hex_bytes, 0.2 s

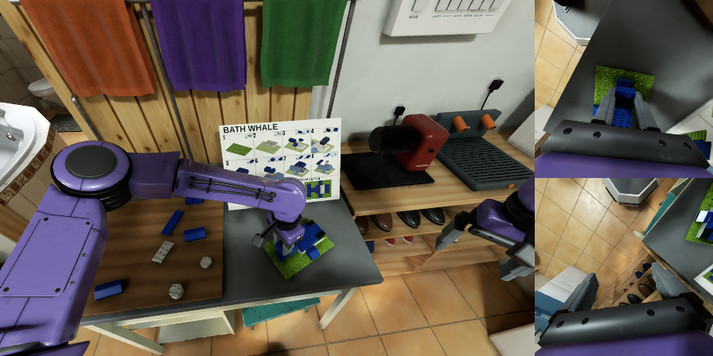R 397 397 190, 0 100 0, -82 0 57, 94. L 44 562 301, 0 100 -1, -56 1 83, 30. Base. Camera 634, 0 70 71, 100 0 0

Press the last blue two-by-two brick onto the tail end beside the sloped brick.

800800800800800800000800800800800800800FFF800800800
